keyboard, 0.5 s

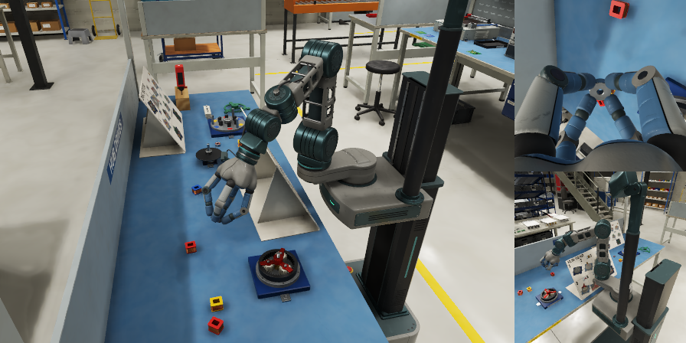R -104 627 799, -45 82 -36, 88 34 -33, 24, tips 0 -22 157, 22 0 157, 0 21 157, -21 0 157. Base. Camera 1656, 0 53 85, 100 0 0

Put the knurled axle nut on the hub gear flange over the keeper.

> d27 f3 s15 i6 q9 l2 x15
